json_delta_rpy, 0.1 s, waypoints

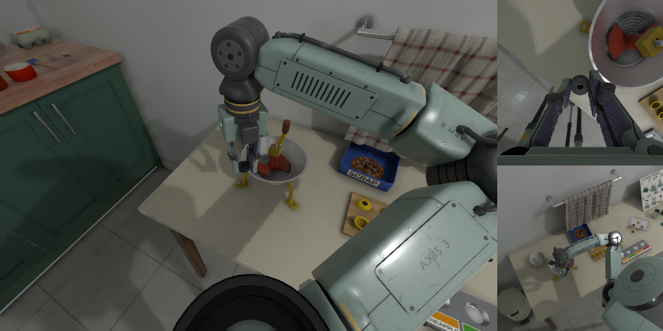R 569 23 200, 0 0 -100, 35 -94 0, 26. Base. Camera 235 2 555, 68 2 -73, 3 -100 0

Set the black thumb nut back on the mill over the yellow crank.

{"arm": {"position": {"x": 52.7, "y": -47.2, "z": 21.2}, "rotation": {"roll": -0.2, "pitch": -0.1, "yaw": 3.3}, "grip": 0.14}, "base": {"forward": 0.4, "left": -0.1, "turn_left": 0.0}}
